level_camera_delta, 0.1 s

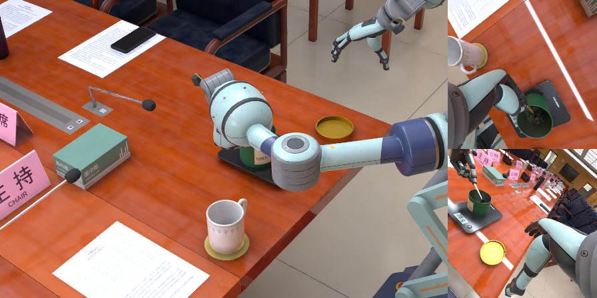R 309 1075 1660, 1 100 0, -92 1 40, 96, tips 15 -21 117, 21 115 119, 4 116 120, -13 115 117. L -16 1153 1471, 43 64 63, 32 -77 56, 0, tips 16 -41 123, 18 -53 125, 7 -45 63, -10 -43 56. Camera 2041, -3 63 78, 100 5 0

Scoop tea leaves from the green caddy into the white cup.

R500500500t500499500i500500500r500499501 L491501489513500488501t505481492i502518492m500500500r500500500
